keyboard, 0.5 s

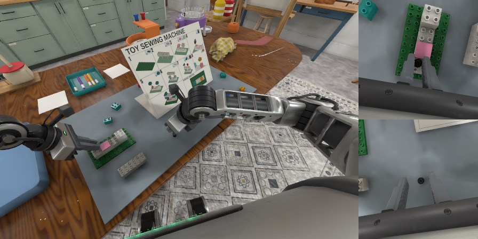R -20 401 285, -34 89 30, 66 0 75, 38. L -300 418 213, 33 89 31, 68 0 -74, 15. Base. Head -14 52. Camera 484, 0 79 61, 100 0 0

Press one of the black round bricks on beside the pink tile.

L> f9 x15
